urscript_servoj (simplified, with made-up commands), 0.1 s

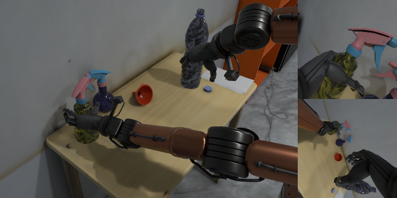R joints -80 62 -66 83 12 41 9, 509 107 1015, 7 -33 -94, 98 20 0, 61, tips 13 3 105, 18 75 106, 3 76 105, -11 76 102. L joints 22 82 20 42 -13 -27 55, 820 280 836, 86 -47 -17, -48 -88 0, 81, tips 13 14 102, 18 -93 103, 3 -89 105, -10 -90 102. Torso joints 25. Camera 249 670 1421, 47 -62 -63, -78 -62 3
right: servoj([-1.3973, 1.0862, -1.1544, 1.4483, 0.2051, 0.7199, 0.1629])
right: rq_move(64)
right: set_thumb([0.013, 0.003, 0.105])
right: set_index([0.018, 0.075, 0.106])
right: set_middle([0.003, 0.076, 0.105])
right: set_ring([-0.011, 0.076, 0.102])
left: servoj([0.3785, 1.4278, 0.3561, 0.7282, -0.2242, -0.4632, 0.9549])
left: rq_move(0)
left: set_thumb([0.013, 0.014, 0.102])
left: set_index([0.018, -0.093, 0.103])
left: set_middle([0.003, -0.089, 0.105])
left: set_ring([-0.010, -0.090, 0.102])
set_torso([0.025])

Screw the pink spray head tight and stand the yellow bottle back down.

right: set_index([0.018, 0.076, 0.105])
right: set_ring([-0.011, 0.077, 0.102])
left: servoj([0.3779, 1.4267, 0.3552, 0.7297, -0.2215, -0.4636, 0.9529])
left: set_thumb([0.013, 0.012, 0.102])
left: set_index([0.018, -0.094, 0.102])
